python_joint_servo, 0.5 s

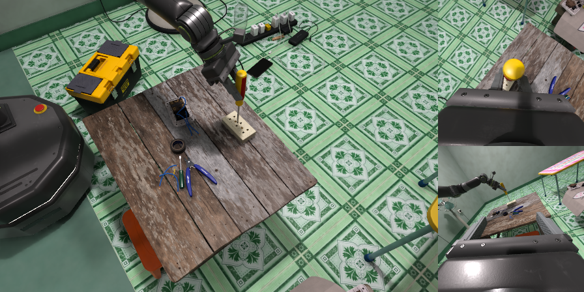R joints 45 0 50 90 -85 114, 617 50 558, -9 99 -7, 94 6 -34, 110. L joints -1 74 81 59 -53 25, 490 695 521, 52 28 -81, 48 -88 0, 27. Torso joints 311. Camera 880 339 1080, -43 31 -85, 59 81 0
right.servo_j([0.787, 0.007, 0.876, 1.571, -1.488, 1.991])
right.gripper.move(0.110)
left.servo_j([-0.015, 1.291, 1.417, 1.038, -0.924, 0.443])
left.gripper.move(0.027)
torso.move(0.311)

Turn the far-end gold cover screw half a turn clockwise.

left.servo_j([0.302, 1.038, 1.361, 0.443, -1.452, 1.091])
left.gripper.move(0.000)
